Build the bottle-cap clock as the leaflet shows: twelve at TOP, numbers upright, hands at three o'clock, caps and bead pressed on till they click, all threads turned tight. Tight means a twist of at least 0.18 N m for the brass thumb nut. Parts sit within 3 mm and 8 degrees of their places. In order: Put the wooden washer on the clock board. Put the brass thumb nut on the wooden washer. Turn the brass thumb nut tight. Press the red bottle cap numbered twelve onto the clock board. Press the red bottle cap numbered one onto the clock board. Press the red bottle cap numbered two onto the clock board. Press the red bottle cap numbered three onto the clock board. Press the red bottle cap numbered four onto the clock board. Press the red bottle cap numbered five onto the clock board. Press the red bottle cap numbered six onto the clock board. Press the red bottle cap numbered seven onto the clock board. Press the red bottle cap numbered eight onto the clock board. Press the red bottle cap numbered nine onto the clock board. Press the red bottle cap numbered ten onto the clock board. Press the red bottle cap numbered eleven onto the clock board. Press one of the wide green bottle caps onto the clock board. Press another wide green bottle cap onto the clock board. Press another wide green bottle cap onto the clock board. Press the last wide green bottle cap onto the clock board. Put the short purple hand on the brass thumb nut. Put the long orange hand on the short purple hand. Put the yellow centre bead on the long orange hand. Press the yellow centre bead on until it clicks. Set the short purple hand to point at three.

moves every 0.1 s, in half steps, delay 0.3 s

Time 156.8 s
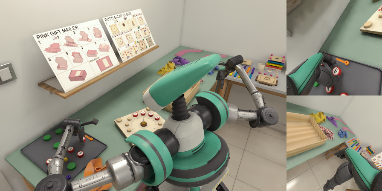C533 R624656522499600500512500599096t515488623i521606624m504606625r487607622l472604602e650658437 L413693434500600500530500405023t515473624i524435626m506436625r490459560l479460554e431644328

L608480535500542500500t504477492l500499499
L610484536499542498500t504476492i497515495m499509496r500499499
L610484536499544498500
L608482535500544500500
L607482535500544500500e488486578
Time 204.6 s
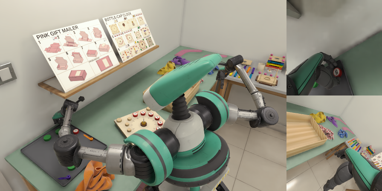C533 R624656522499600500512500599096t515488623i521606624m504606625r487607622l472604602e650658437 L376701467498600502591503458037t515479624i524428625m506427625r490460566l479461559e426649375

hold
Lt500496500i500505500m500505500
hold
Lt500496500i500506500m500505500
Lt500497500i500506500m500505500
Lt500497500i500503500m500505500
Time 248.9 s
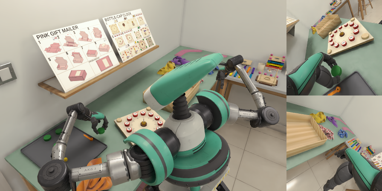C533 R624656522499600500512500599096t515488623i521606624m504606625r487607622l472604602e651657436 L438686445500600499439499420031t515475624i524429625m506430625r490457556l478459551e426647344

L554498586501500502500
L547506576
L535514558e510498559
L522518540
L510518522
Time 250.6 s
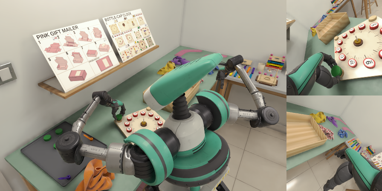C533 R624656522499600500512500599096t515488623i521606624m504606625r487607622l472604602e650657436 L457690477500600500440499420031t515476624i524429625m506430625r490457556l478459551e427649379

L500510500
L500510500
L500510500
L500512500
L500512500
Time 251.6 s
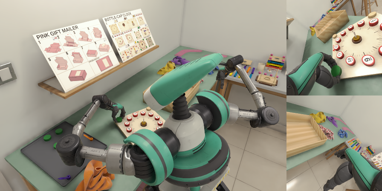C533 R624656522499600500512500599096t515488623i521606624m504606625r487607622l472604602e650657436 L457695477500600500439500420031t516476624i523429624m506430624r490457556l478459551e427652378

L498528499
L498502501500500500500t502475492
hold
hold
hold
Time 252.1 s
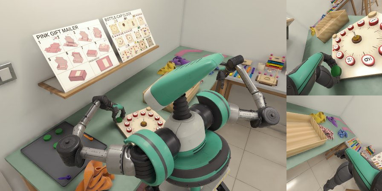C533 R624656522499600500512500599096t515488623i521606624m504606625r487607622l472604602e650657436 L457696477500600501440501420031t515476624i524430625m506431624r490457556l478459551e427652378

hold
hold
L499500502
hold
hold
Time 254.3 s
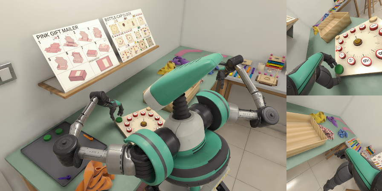C533 R624656522499600500512500599096t515488623i521606624m504606625r487607622l472604602e650657436 L453687472500600499445499417039t516480624i524425625m506426625r490457556l478459551e426648373

R500500500 L408510415498480499500e514498408
L401510424498480499500l501501503e516496421
L394508434500478500500r500499502
L387510445500478500500
L381508451500480500500l500499501
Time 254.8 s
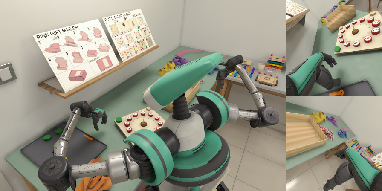C533 R624656522499600500512500599096t515488623i521606624m504606625r487607622l472604602e650657436 L433686448500600499462499407044t515483624i523423625m506424625r490461564l478461557e426647345

L379510459499480502500
L380512468499478502500
L389516474498478501500
L402520480499478502500e492500521
L427524487499480502500
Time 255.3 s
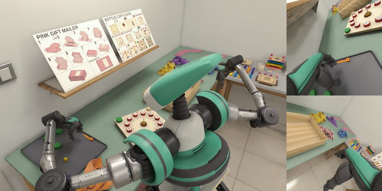C533 R624656522499600500512500599096t515488623i521606624m504606625r487607622l472604602e650657436 L402688432500600500481500402044t515483624i523423625m506424625r490460566l478461559e429647335

L450524492499482502500
L474522497499486502500
L490516499499490502500
L498510499500494500500
L500506500500496500500
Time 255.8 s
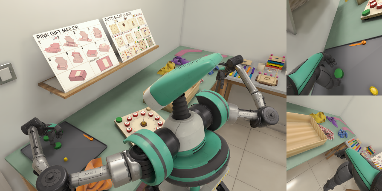C533 R624656522499600500512500599096t515488623i521606624m504606625r487607622l472604602e650657436 L380694426501600499500499400044t515483624i523423625m506424625r490460566l478461560e427648339

hold
hold
hold
L501506504502500501500
L499512510504500501500
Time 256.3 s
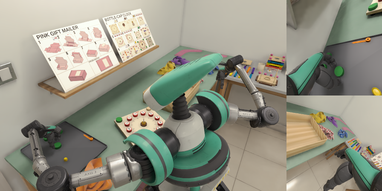C533 R624656522499600500512500599096t515488623i521606624m504606625r487607622l472604602e650657436 L378696426500600499506499400044t515483624i523423625m506424625r490460566l478461560e428648338

L500518508
L499518502
L500516500
L500514500
L502512501
L502508501
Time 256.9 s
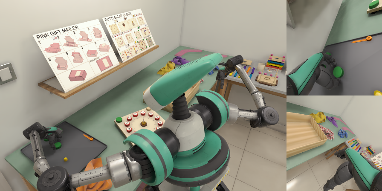C533 R624656522499600500512500599096t515488623i521606624m504606625r487607622l472604602e650657436 L378700428500600500505500400044t515483624i523423625m506424625r490460566l478461560e428650339

L500504500
hold
hold
hold
Lt500495500i500505500m500505500
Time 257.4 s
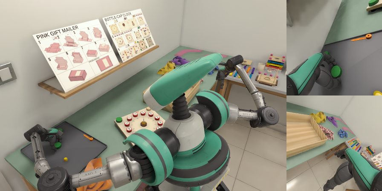C533 R624656522499600500512500599096t515488623i521606624m504606625r487607622l472604602e650657436 L378703428500600500505500400044t515483624i523423625m506424625r490460566l478461560e428650339

hold
Li500505500m500505500
Lt499496500i500505500m501505500
Lt499501500i501500500m501505500
Lt499500500i500501500m501500500
Lt501490498i499505499m499503499r500500499l501500499
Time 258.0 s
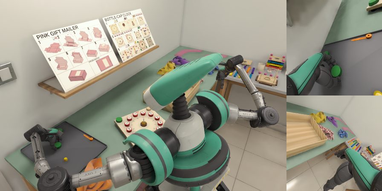C533 R624656522499600500512500599096t515488623i521606624m504606625r487607622l472604602e650657436 L378703428500600500505500400035t516479624i523428625m506429625r490460566l478461560e428650339

Lt502479495i499509498m499507497r500500497l501500497
Li499509498
Li499511498m500509497r500500497l501500497
L500494500t502482496r500500497
L500484500i498512497l500500498
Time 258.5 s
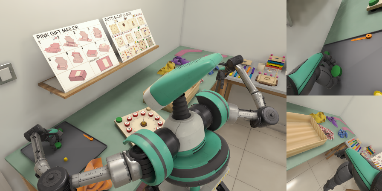C533 R624656522499600500512500599096t515488623i521606624m504606625r487607622l472604602e650657436 L378703428500600500505500400031t515477624i524429625m506431625r490460564l479461558e428650339

L505468504t502481495r500500497l500500498
L516454509t502480495l500500498
L536452521r500499497l500499498
L560458536t502479494m500508497l500499498
L584470549e499488502
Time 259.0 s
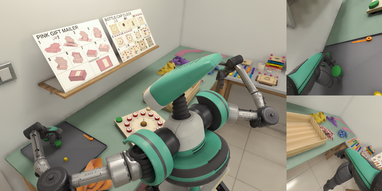C533 R623656522499600500512500599096t515488623i521606624m504606625r487607622l472604602e650657436 L379698428500600500505500400031t515477624i524430625m506432625r490460560l479460554e427650339

L599480560498502499500t502477494i499513497m500509497r500499499l500499499e497488512
L608488564t502475492i499514496m500511496l500499499e494492521
L612494567r500499499
L610494567r499499499
L610494567t503475493r499499499
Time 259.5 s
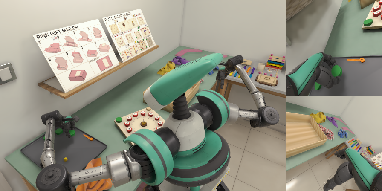C533 R624656522499600500512500599096t515488623i521606624m504606625r487607622l472604602e651657436 L398689441499600500505500400030t515477624i524430625m506432625r490459557l478459552e427647339

L610494567e490496557
L608494566
L608492564
L608492564
L608494566500500500500e505492591
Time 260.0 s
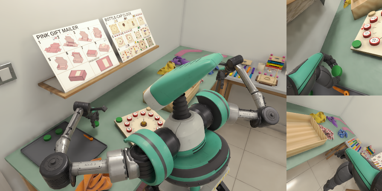C533 R624656522499600500512500599096t515488623i521606624m504606625r487607622l472604602e650657436 L428688460499600500505500400030t515476624i525430625m506432625r490458556l478458551e425646351

L608496566
L608494566
L608494566
L608494566500500500500e539488605
L608494566t504475492i497514496r500499500e547484603
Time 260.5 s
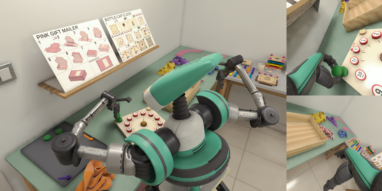C533 R624656522499600500512500599096t515488623i521606624m504606625r487607622l472604602e650657436 L457686478500600500505500400030t515476624i525430625m506432625r490458556l478458551e426645374

L604494565e555488597
L601496562
L590500555502500501500
L576510547
L558516537
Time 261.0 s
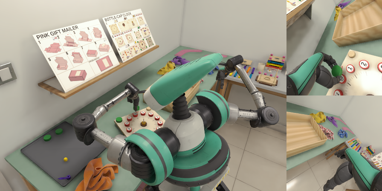C533 R624656522499600500512500599096t515488623i521606624m504606625r487607622l472604602e650657436 L485685497500600500505500400030t516476624i524430625m506432625r490457556l478458551e437643401

L538520526502500501500
L519518514
L507514504
L502508501e500496500
L501504498
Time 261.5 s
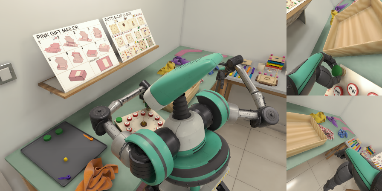C533 R624656522499600500512500599096t515488623i521606624m504606625r487607622l472604602e651657436 L502689507500600500505500400030t516476624i524430625m506432625r490457556l478458551e450644416

L500502500
Lt502475493i498515496m500510497
hold
hold
hold
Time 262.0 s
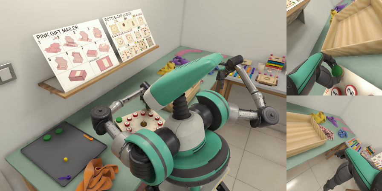C533 R624656522499600500512500599096t515488623i521606624m504606625r487607622l472604602e651657436 L502690508500600500506500400030t516476624i524430625m506432625r490457556l478458551e451644417

L501500498
L504502495
L504506495
L501508498
L500510500
L500510500
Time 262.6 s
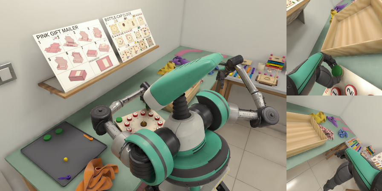C533 R624656522499600500512500599096t515488623i521606624m504606625r487607622l472604602e650657436 L502691507500600500505500400030t516476624i524430625m506432625r490457556l478458551e451645416

L500510500
L501510498t501475492
L501510498
L500512500
L500512500
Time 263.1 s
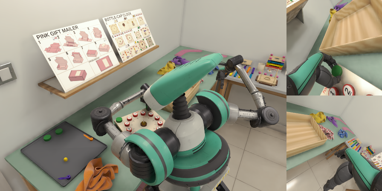C533 R624656522499600500512500599096t515488623i521606624m504606625r487607622l472604602e650657436 L503694507500600500505500400030t516476624i524430625m506432625r490457556l478458551e451646416

L499514498498500499500
L498520499
L500522500
L501528498i498513497m499511496
L499502502500500500500
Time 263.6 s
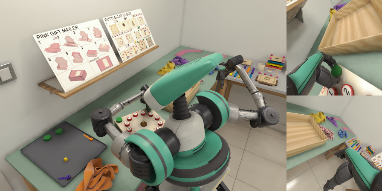C533 R624656522499600500512500599096t515488623i521606624m504606625r487607622l472604602e650657436 L503695507500600501505501400030t515476624i524430625m506432625r490457556l478458551e451647416

L498502499
hold
L498502499
hold
L500502500498500501500
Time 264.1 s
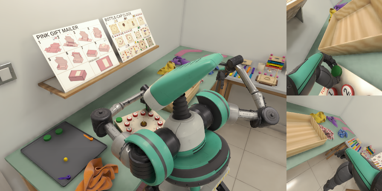C533 R624656522499600500512500599096t515488623i521606624m504606625r487607622l472604602e650657436 L503695507501600501505501400030t515476624i524430625m505433625r490457556l478458551e451648416

Lt502476493m500510497
L499502498498500501500t501488498i499506499m500505499
L499502498498500501500t501500500i500499500m501500500
L498496499t500501500m500499500
L499486498498500501500t500501500i500499500m500499500
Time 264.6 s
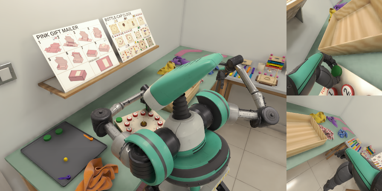C533 R624656522499600500512500599096t515488623i521606624m504606625r487607622l472604602e650657436 L503695507500600500505500400030t515476624i524430625m505432625r490457556l478458551e451647416

L495468496t499502500i500499500m500499500
L485452494t500503500i500498500m500497500
L461450483500498500500t500505500i500495500m500493500r500500503l500501501
L434460469500496500500i500497500r500500504l501502505e456480458
L413476456498496499500m501496500r500502506l500501504e442488440
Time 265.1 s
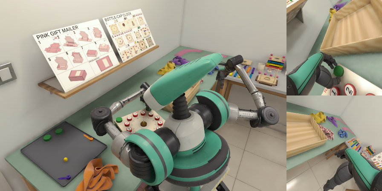C533 R624656522499600500512500599096t515488623i521606624m504606625r487607622l472604602e650657436 L502691507499600499505499400036t515479624i524427626m506430625r490457556l478458551e451646417

L401490447498496499500r500501504l500501503e438498426
L397500439r500502504l500500502e439506416
L396504435500496500500r500501503e443508407
L398504433r500501503l501500502e452508405
L398504433499496498500e460508405
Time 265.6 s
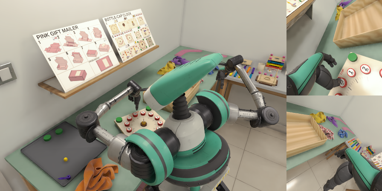C533 R624656522499600500512500599096t515488623i521606624m504606625r487607622l472604602e650657436 L481683496499600499508499400045t515483624i524423626m506423625r490458562l478460556e439642404

L398506433499496498500l500500502e469508406
L398506435498496499500l500500502e476506408
L397504437500496500500e484504410
L397504439e491504414
L393504444504496501500e496506418
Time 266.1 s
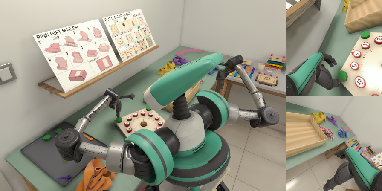C533 R624656522499600500512500599096t515488623i521606624m504606625r487607622l472604602e650657436 L454685478500600499512499401045t515484624i524423626m506423625r490460566l478461559e427645378

L390504450508496500500e501506423
L387510457510496501500e505508433
L383514464514496502500
L384522471514496502500
L380530476512496501500
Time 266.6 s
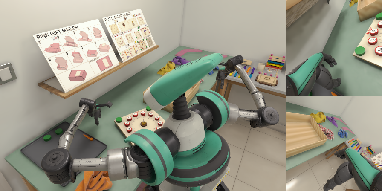C533 R624656522499600500512500599096t515488623i521606624m504606625r487607622l472604602e650657436 L425686462499600503515503401045t515484624i524423626m506423625r490460566l478461560e424646355

L377526486506496502500
L375516493498496501500
L384506500489496501500e491496562
L393500505484496499500
L415500507484496499500
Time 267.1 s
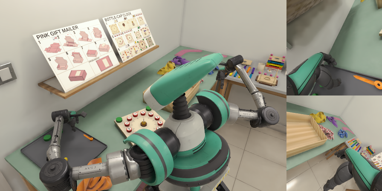C533 R624656522499600500512500599096t515488623i521606624m504606625r487607622l472604602e651657436 L393692455498599511518512402045t515484624i524423626m506423625r490460566l478461560e426650348

L440508506487496501500
L464512502
L483506501498498501500
L496502501499498502500
hold
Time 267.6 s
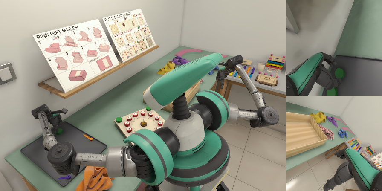C533 R624656522499600500512500599096t515488623i521606624m504606625r487607622l472604602e650657436 L370695455500600499521499402045t515484624i524423626m506423625r490460566l478461560e425649366

hold
hold
hold
L504510499
L509518498501498498500
L507522498
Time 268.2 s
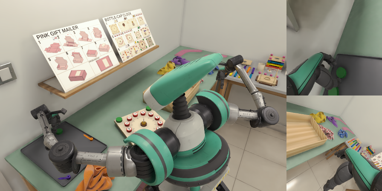C533 R624656522499600500512500599096t515488623i521606624m504606625r487607622l472604602e650657436 L369696455499600499522499402045t515484624i524423626m506423625r490460566l478461560e425649368

L502518499
L502516501
L502516501
L500512500
L500508500
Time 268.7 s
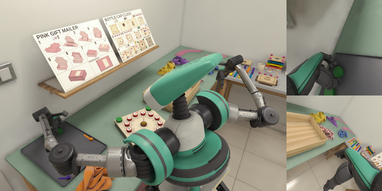C533 R624656522499600500512500599096t515488623i521606624m504606625r487607622l472604602e650657436 L370700455500600499523499403045t515484624i524423626m506423625r490460566l478461560e425651367

hold
hold
hold
hold
Lt500497500i500503500m500503500
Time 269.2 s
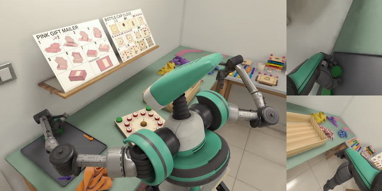C533 R624656522499600500512500599096t515488623i521606624m504606625r487607622l472604602e650657436 L370703455500600499523499403045t515484624i524423626m506423625r490460566l478461560e425652367

Lt500495500i500506500m500505500
Lt500495500m500505500
Lt500496500i500506500m500505500
Lt500496500i500506500m500505500
Lt500501500i500501500m500505500
Lt500494499i499503499m500502499
Lt501483497i499507498m500505498r500500497l501500498
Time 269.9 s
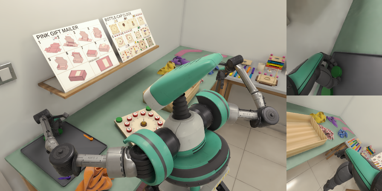C533 R624656522499600500512500599096t515488623i521606624m504606625r487607622l472604602e650657436 L370703455500600499523499403035t515479624i524430626m506429625r490460566l478461560e425652367

Lt502473493i499511497m499509496
Lt503474493i499512497m499511496r500500497l501500497
L500498500t503474492i498515496m499513495r500500497
L500488500l501500498
L501476498502502501500r500500497l500500498
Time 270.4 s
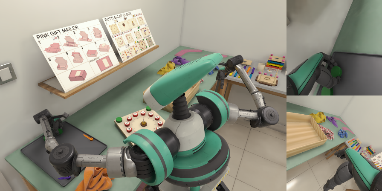C533 R624656522499600500512500599096t515488623i521606624m504606625r487607622l472604602e650657436 L370703455500600499523499403031t515477624i524431625m506430625r490460563l479461558e425652367

L510462493502504501500l500500498
L525456484504508499500r500499497l500500498
L553468476510512501500e499490431
L582486469516514501500m500513496r500499498l500499498e504496405
L604496470516516501500
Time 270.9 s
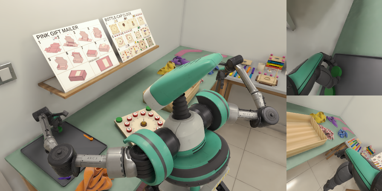C533 R624656522499600500512500599096t515488623i521606624m504606625r487607622l472604602e650657436 L372697454500600500521501402031t515477624i524431625m506431625r490460560l479460554e425651365

L616496473513518499500
L622484481505518497500r500499499l500499499
L622470487497518497500
L625464492490518497500
L624466496486518498500t502474492i498514496r499499499
